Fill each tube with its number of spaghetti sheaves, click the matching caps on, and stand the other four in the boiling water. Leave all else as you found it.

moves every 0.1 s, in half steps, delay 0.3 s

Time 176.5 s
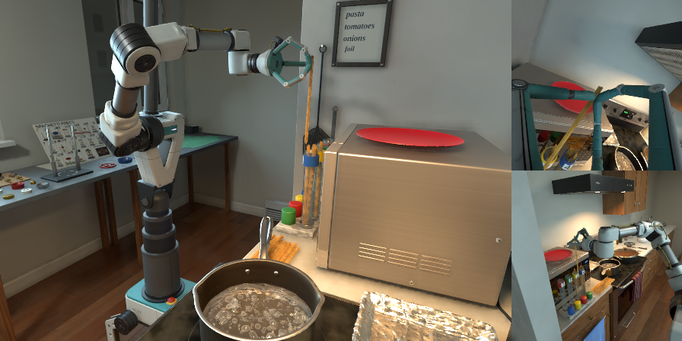C516 R544490485578499437437499422003t500491663i502505667m493505667e423484469

R518500491490500497500
R530502484489500496500
R535500482
R532502485
R526506489
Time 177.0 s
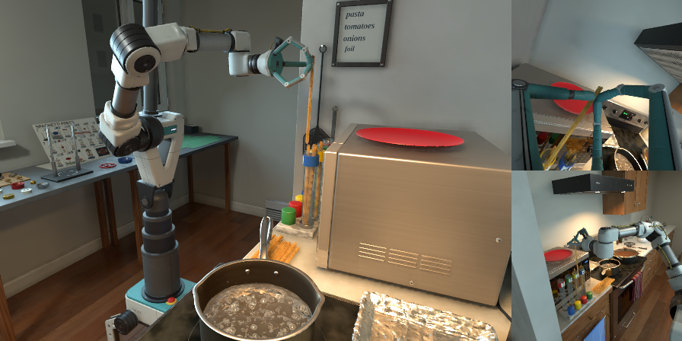C516 R546490484578497437437497422003t500491663i502505667m493505667e424485469

R516518495
R506532500
R498550506
R494568506
R494592505e521526488
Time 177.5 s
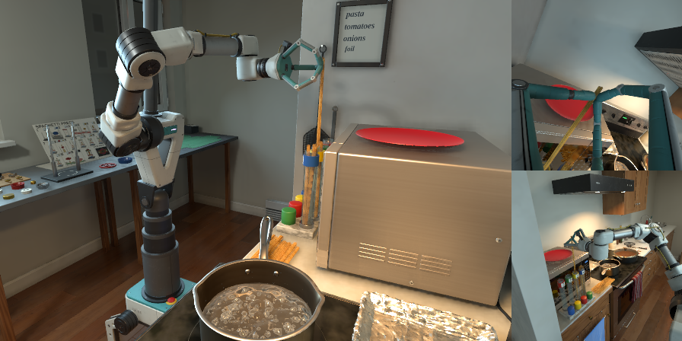C516 R552492481578495437437496422003t500491663i502505667m493505667e428487469

R496614505e529532488
R499632504e537540489
R501638504e547548492
R501638504e547552490
R499630504e548552494
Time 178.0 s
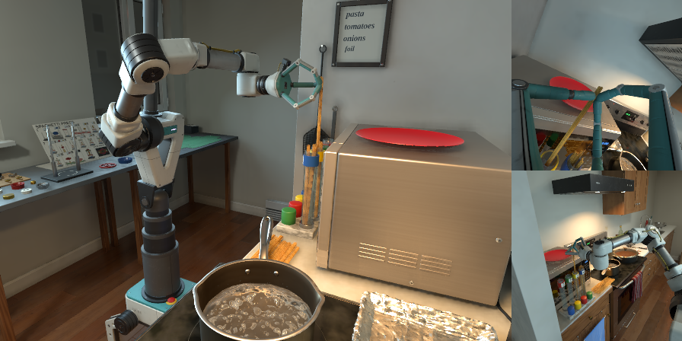C516 R551509481578495438437496422003t500491663i502505667m493505667e432492467

R499608504
R497580503
R499546504
hold
hold
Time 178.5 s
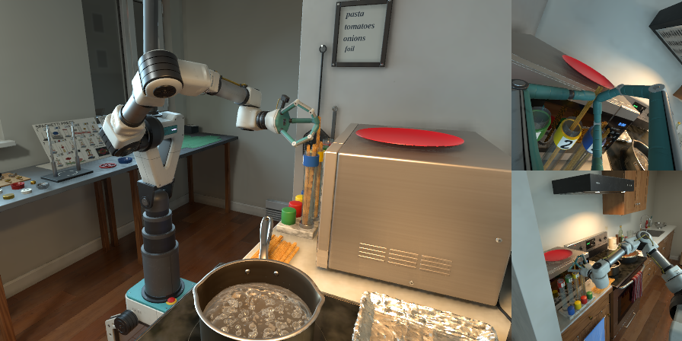C516 R552536481578494438437496422003t500491663i502505667m493505667e441502466

hold
hold
R496496505t500506502i491491495m510493496
R494494506t500493519i505499514m497500514
R486492512t500474532i526511528m483508525
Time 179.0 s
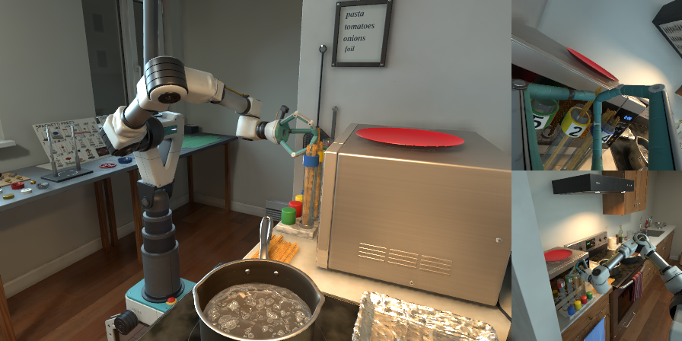C516 R551540481578495438437496422003t500491663i502505667m493505667e442503466

R477488520t500471527i534516525m476513524e490476512
R461488530499496504500t500481513i528515515m477513516e481458521
R446486540497494510500t500491504i512507504m486508507e466448515
R430490537495486522500t500496502e438452489
R418498527494478534500
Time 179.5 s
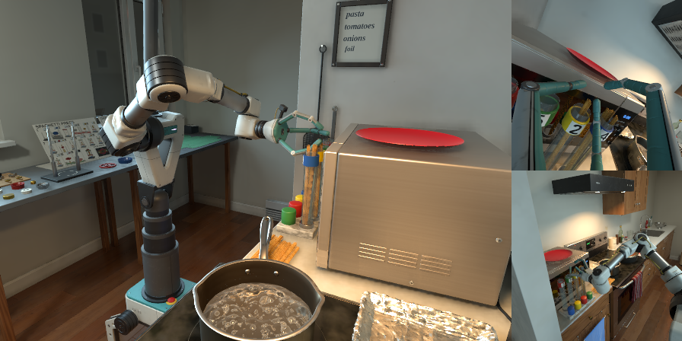C516 R549540483578495438437496422058t500462697i531518697m472516695e441500468

R415510509493472544500
R413520498493466550500e360496417
R416530488492464554500e351516407
R419536483491462556500e345530412
R425540479491462556500e350538424
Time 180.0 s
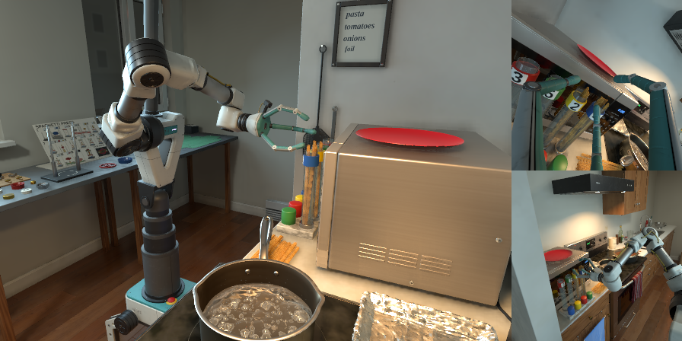C516 R535540488585508448450482415074t500457700i538522699m463521699e423492461

R430542476491462556500e360548433
R437546472492462554500e377564437
R442548469492462554500e402582438
R450552466492462554500e426592441
R458556460491462556500
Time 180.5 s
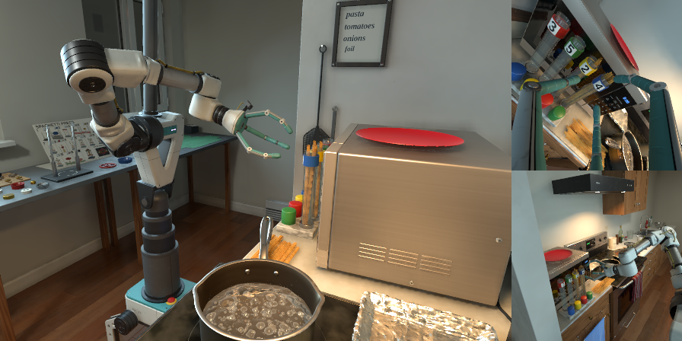C516 R519551485586539469484462409074t500457700i538522699m463521699e394499446

R469560457491462556500
R478562456491460556500
R488564452491460556500
R497566451491462556500
R507568450492462554500
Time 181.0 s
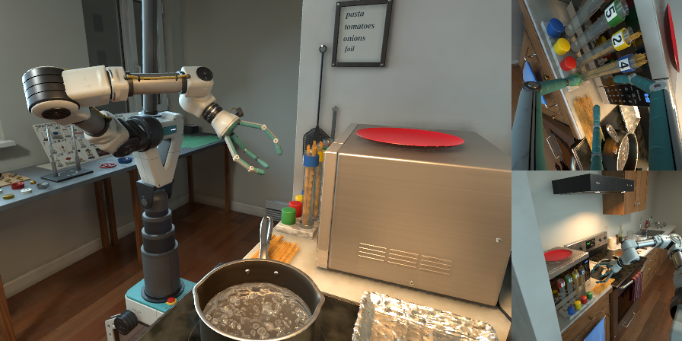C516 R509564478571569486523458412074t500457700i538522699m463521699e385512437

R517568451492462554500
R526568451490462553500e596498513
R532568451489462555500e612494522
R535568456490462553500
R537566461490464551500
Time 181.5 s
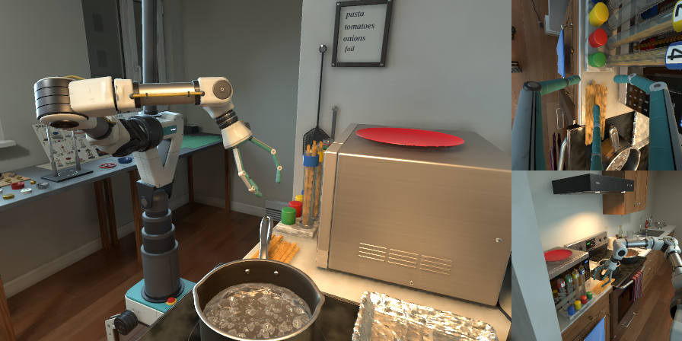C516 R508580467542591497560470426074t500457700i538522699m463521699e397515437

R534560466490468545500
R529552473492472539500
R522542484492478531500
R516536490494482525500
R510530495494486519500e553532517
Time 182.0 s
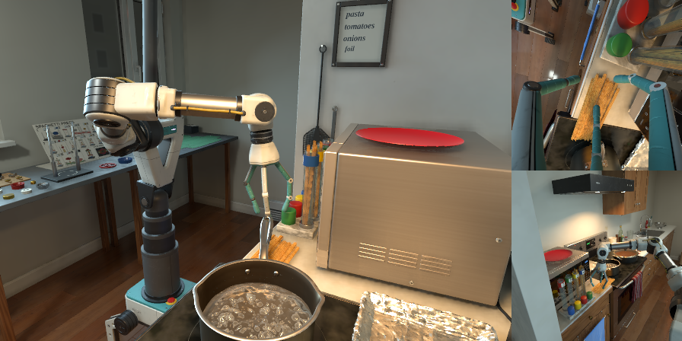C516 R513594458507600497583492445074t500457700i538522699m463521699e422516444

R507522498495490515500e539534510
R503512499e526528504
R502504501499498504500e516516503
Re506504502
R499498504
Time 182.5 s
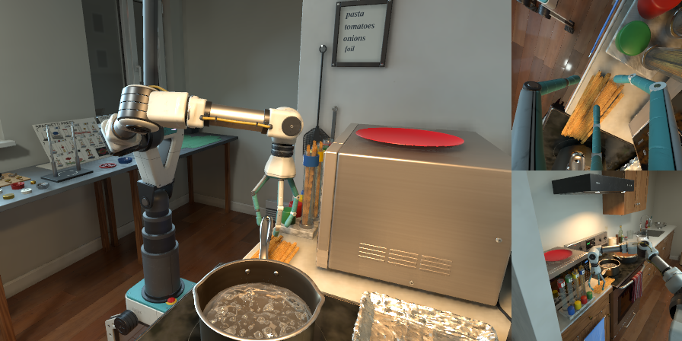C516 R515601456491599494589505455074t500457700i538522699m463521699e433521448

hold
hold
R494506506
R490514512500502500500
R487520515
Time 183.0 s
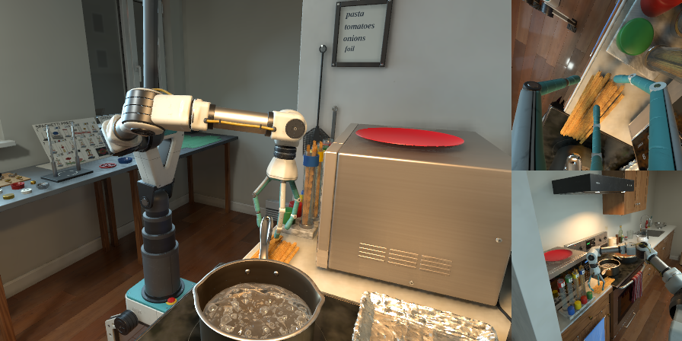C516 R515602456490599494589506456074t500457700i538522699m463521699e434521449

R487522515500504500500
R490522512
R494522506
R496514499
R494506492
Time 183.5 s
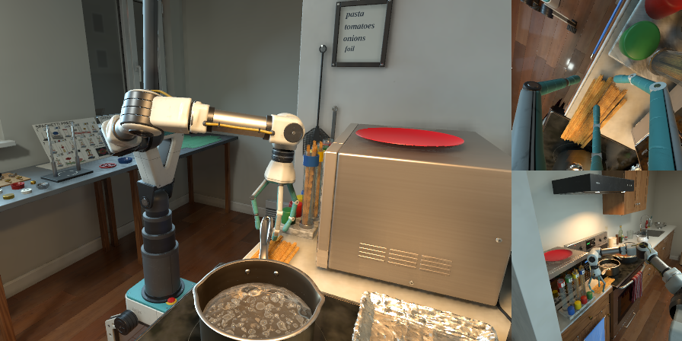C516 R514605458490599494589506455074t500457700i538522699m463521699e433522448

R492500485
R493498481
R498498479
R503498478
R507498477
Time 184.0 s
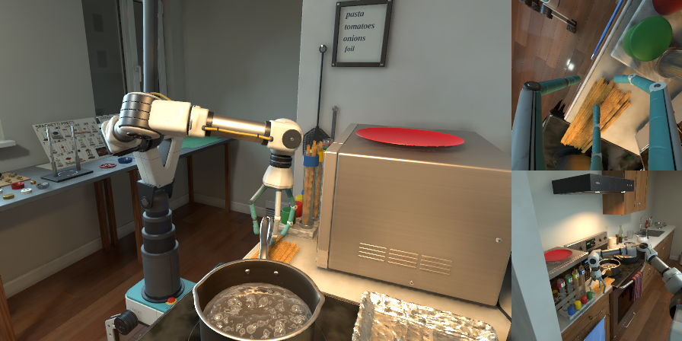C516 R513608456490599494589506454074t500457700i538522699m463521699e432523446

R507496477
R508496480
R508496482
R507492492
R504488499
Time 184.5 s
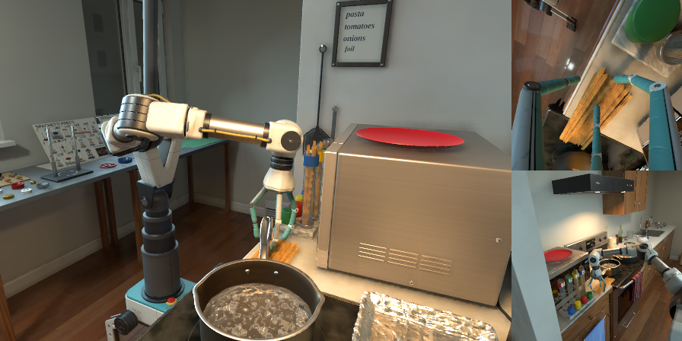C516 R514608451490599494589506454074t500457700i538522699m463521699e432524446

R501482509
R499478510
R497482510
hold
hold
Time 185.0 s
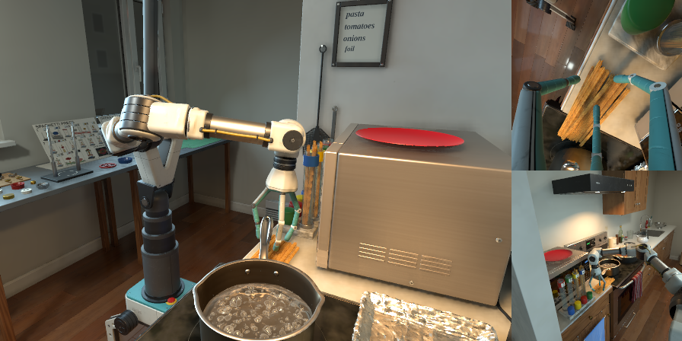C516 R515607449490599494589506454074t500457700i538522699m463521699e433524447

hold
R502500501501502498500t500503495i498498498m503498493
R504504499501502496500t500509480i493496483m508496478
R509508499502504494500t500512470i489494469m510494471
R509510499502504494500t500511476i491495474m508495478
R510512501502504494500t500510489i492495487m508495490
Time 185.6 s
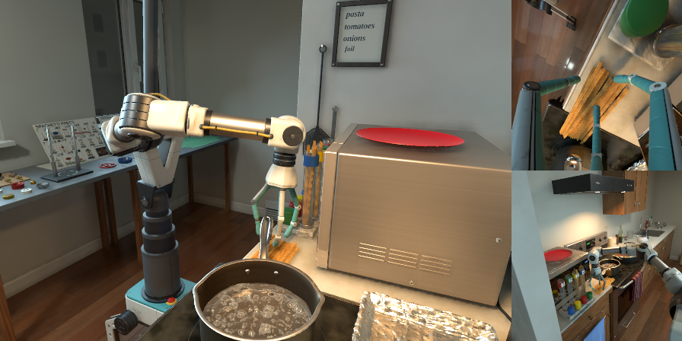C516 R515605450491599494588506454068t500460696i536521697m466519694e433524447

R510514501504504495500t500510498i492495497m508496498
R510516503504504495500t500505500i495497500m505498500
R510516503504504495500t500500501i499500500m501500500
R510516503502504494500t500504498i496498498m504497498
R510516501502504494500t500502500i498499500m501499500
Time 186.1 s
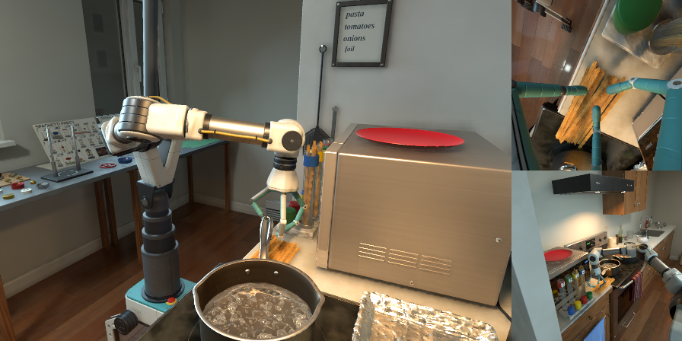C516 R517608449494600496587503451030t500479667i519511667m482511667e432526446

R508516500502504494500t500504498i496497498m504497498
R508516500504504495500t500499501i500500501m499501501
R508516500504504495500m499501501
R508516500
R506516500501502496500
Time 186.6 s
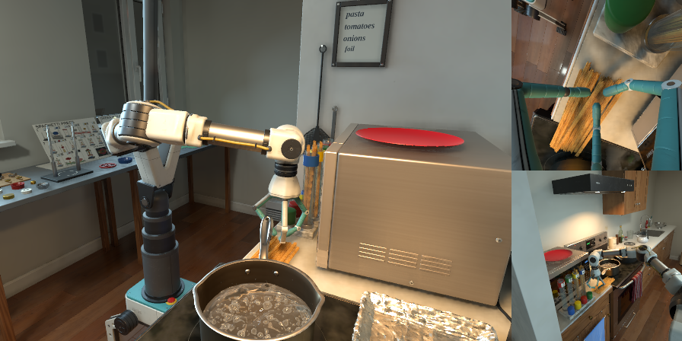C516 R520612449498600498586501449022t500483666i515509666m485508666e432529445

R504514501
R501514503
R499512504
hold
hold
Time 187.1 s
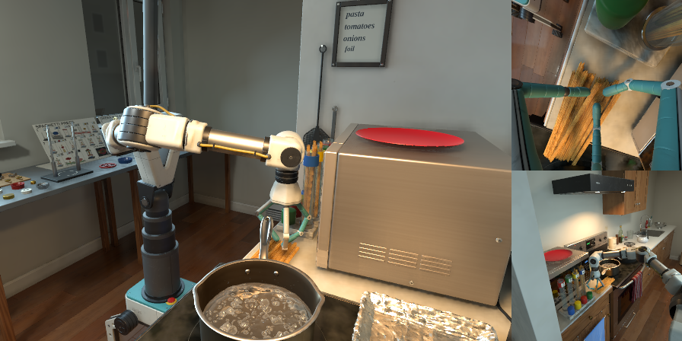C516 R521616449500600500585500448025t500481667i516509667m484510667e432531444

hold
Rt500503500i498499500m502499500
Rt500505500i496497500m504498500
Rt500505500m504497500
Rt500505500i496498500m504497500
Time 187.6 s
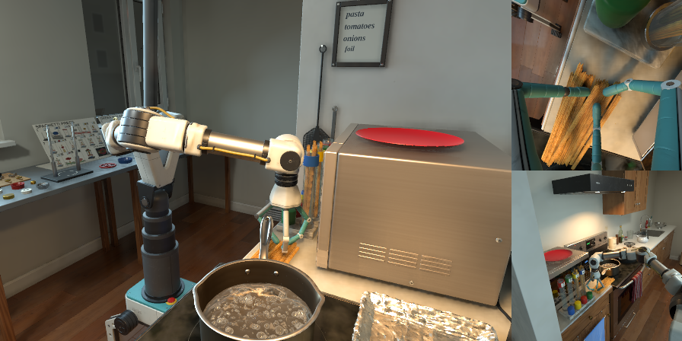C516 R521617449500600500585500448024t500482667i516509667m484509667e432531444

Rt500505500i496498500m504498500
Rt500499500i496497500m500500501
Ri496497500m499500500
Ri496496499
Rt500501499i500499499m501499499
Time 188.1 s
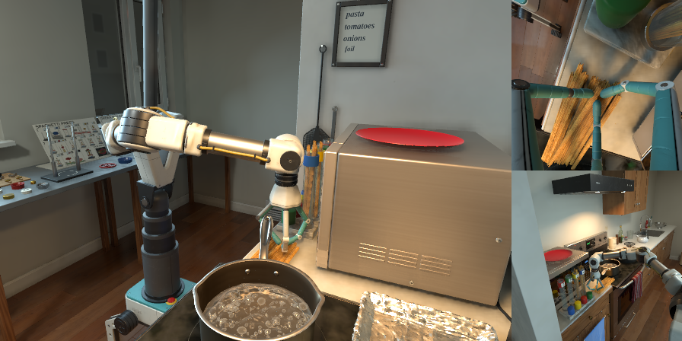C516 R521617449500600500585500448012t500487668i510507668m489507668e432531444

Rt500504498i498498498m504498498
Rt500506497i496497497m506497497
Rt500505498m504497498
Ri497496498
hold
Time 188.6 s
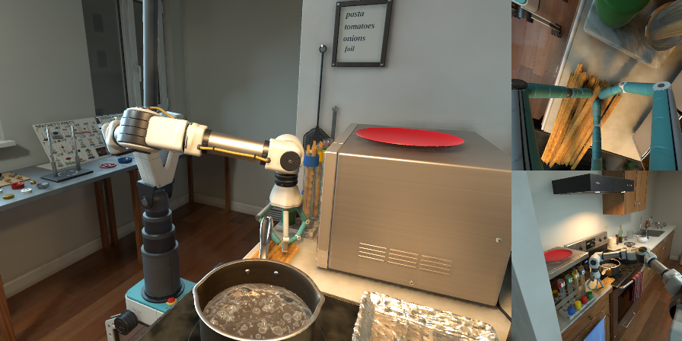C516 R521617449500600500585500447009t500487667i507506667m492506666e432531444

Rm500497500
hold
hold
Rt500507496i495494496m504495497
Rt500512493i490491492m509492493
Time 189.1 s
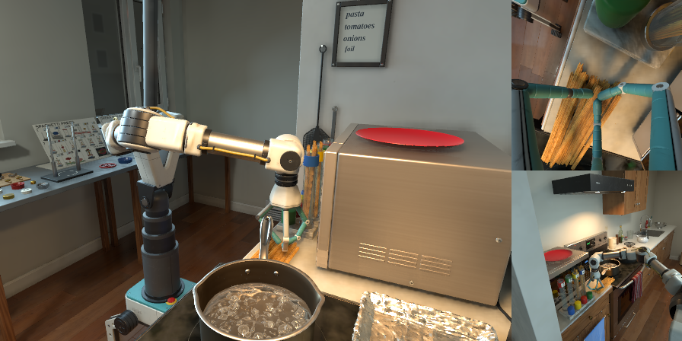C516 R521617449500600500585500448007t500487667i506505667m493506666e432531444

Rt500513492i488491490m512492491
hold
Rt500509496i490491491m510492492
Ri489490491m511491492
hold
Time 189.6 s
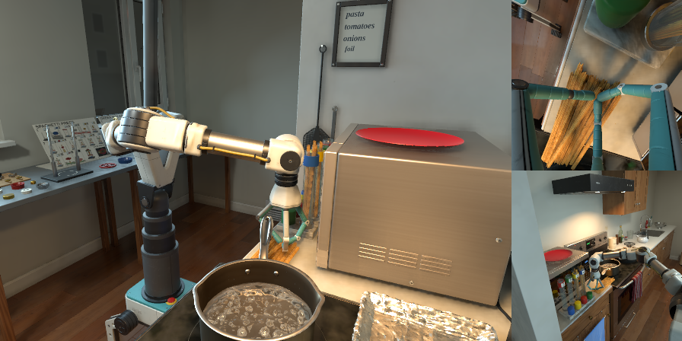C516 R521617449500600500585500448003t500491663i503506666m494506666e433531444

hold
hold
R497494501e501494503
R497490501e503492503
R499484502e503494503
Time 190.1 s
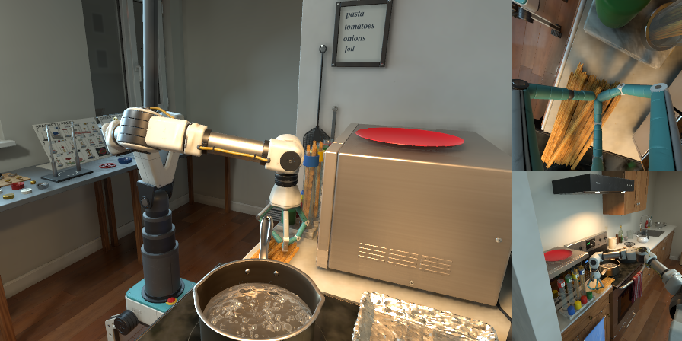C516 R521617449500600500585500448003t500491663i503506666m494506666e432531444

R499472504
R499464504
R499468504
hold
hold
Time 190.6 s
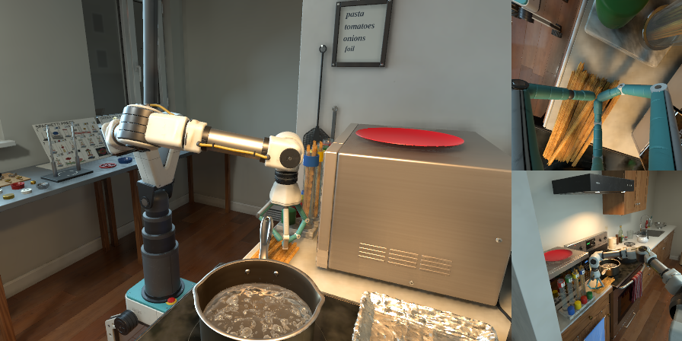C516 R521614449500600500585500448003t500491663i503506666m494506666e432529445

R499496502
hold
hold
hold
R499478504
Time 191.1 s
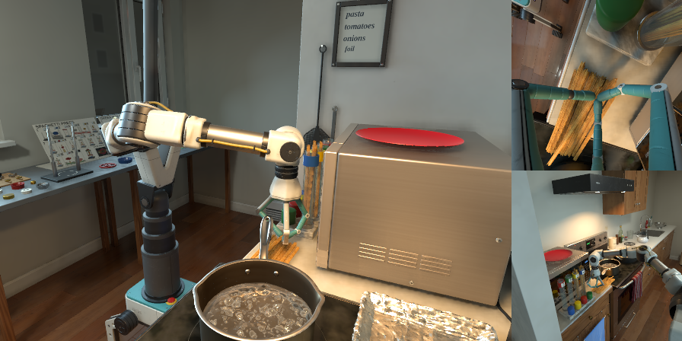C516 R521612449500600500585500448003t500491663i503506666m494506666e432528445

R496456505501502498500
R491424514500506494500
R483402522502512486500
R468382534504520474500e415452476
R457366543506528462500
R448356547508534454500
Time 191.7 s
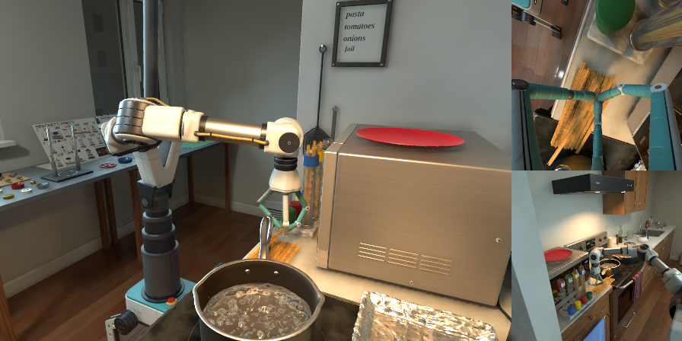C516 R521603450503600500584497445003t500491663i503506666m494506666e429524444

R444350545509538450500
R446348540510538449500e360484473
R446348531510538449500e367488482
R450344526508538448500e378492489
R452344521510540449500e390496495
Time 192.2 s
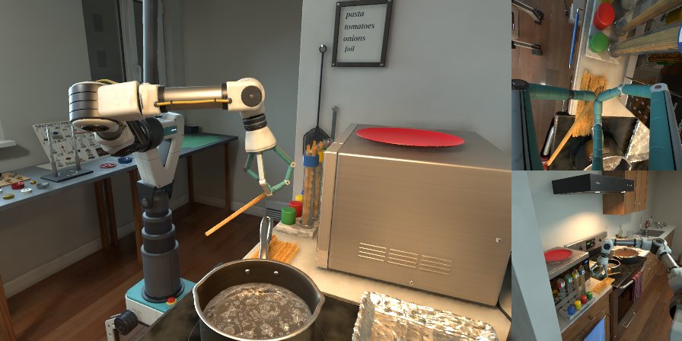C516 R513574458534594501565477427003t500491663i503506667m494506666e402516438

R461344519508540448500
R469344518510538449500
R482344524508538448500
R497346529508538448500
R519352541508540448500
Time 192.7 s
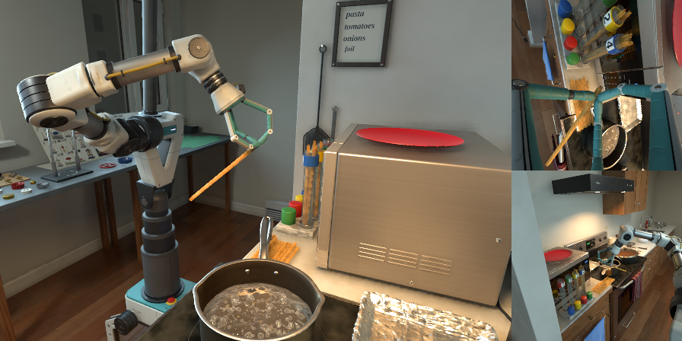C516 R506542461565576492531464412003t500491663i503506667m494506666e381514437

R538360554508540448500
R560376569508540448500e551436533
R579392581508538446500e582432540
R594410594508538446500
R604428602508538446500
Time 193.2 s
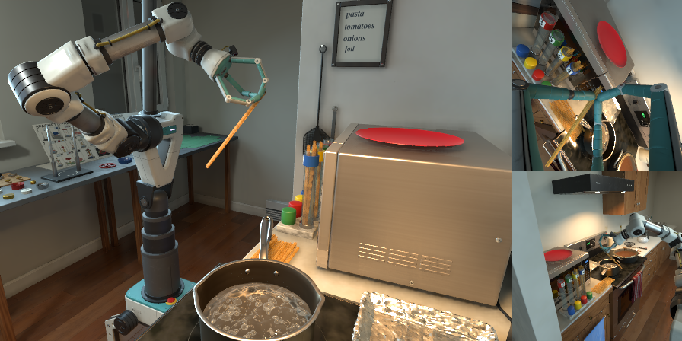C516 R511511468583549475492466406003t500491663i503506667m494506666e381504442

R613444609508540446500
R617454610508540446500
R617466603508536448500
R609476593507534452500e644456631
R590484574504528459500
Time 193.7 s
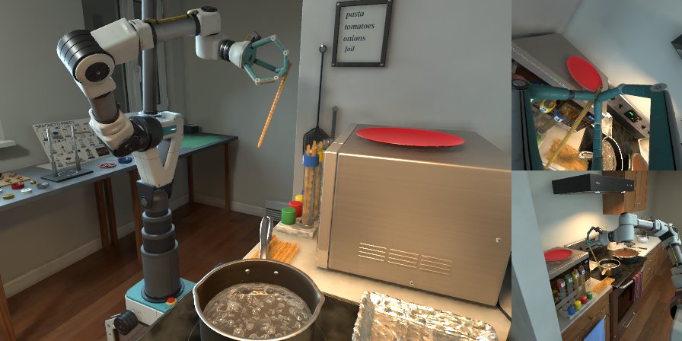C516 R533494486586520453457481412003t500491663i503506667m494506666e407486459

R569490553503522470500
R540494531502512482500
R517496512501506490500
hold
hold
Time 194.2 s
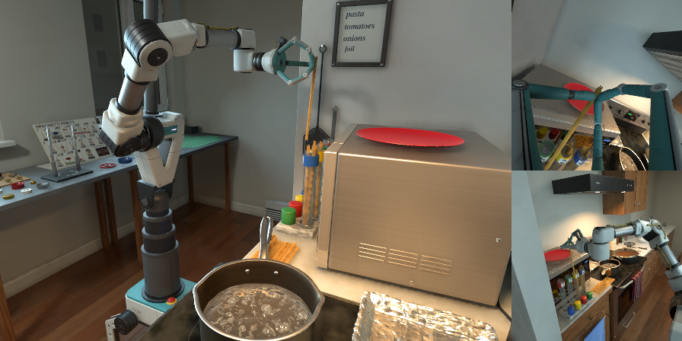C516 R551490499578501438438498422003t500491663i503506667m494506666e431481481

hold
hold
R508500500498500499500
R518500495
R529500488
R534500485498500499500
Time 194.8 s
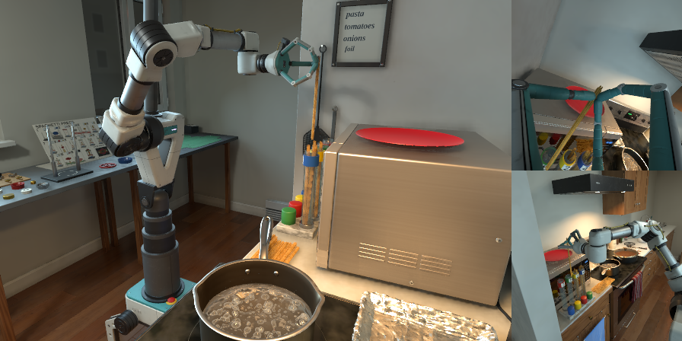C516 R551490499578499437437499422003t500491663i503506667m494506666e432481482

R534502485
R529504488
R519514493
R508526500500498500500
R499540504
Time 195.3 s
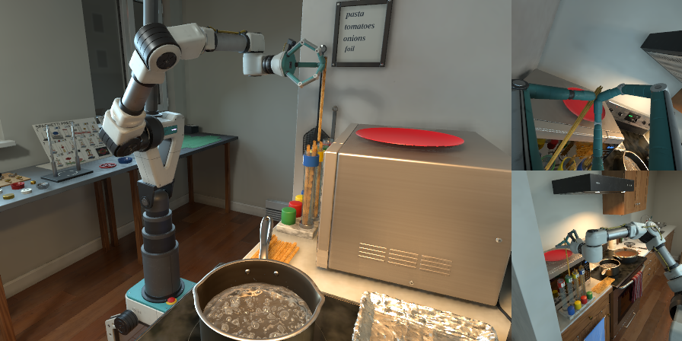C516 R557490496578498437437499422003t500491663i503506667m494506666e435483482

R496556505
R496580505
R499600504
R499618504e533532494
R497626503
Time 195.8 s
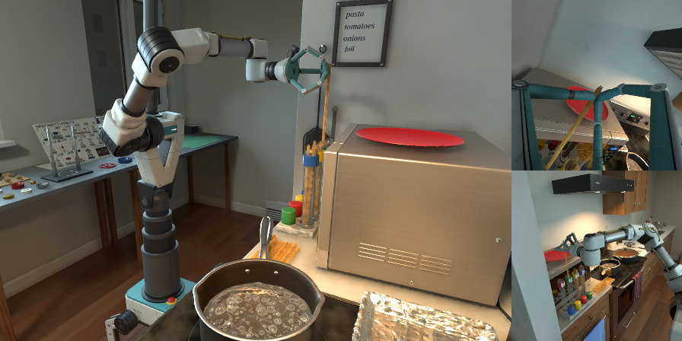C516 R559498495578498438438499422003t500491663i503506667m494506666e437486480

R497632503
R497632503
R499620504
R499600504499502497500
R499570504495502494500e534530513
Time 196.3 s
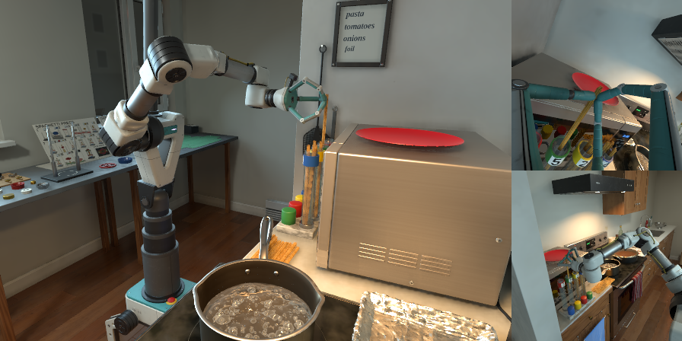C516 R559523495578498438438499422003t500491663i503506667m494506666e445493479

R499544504495500490500e525514520
R499520504e514504517
R497506503497500495500
hold
hold
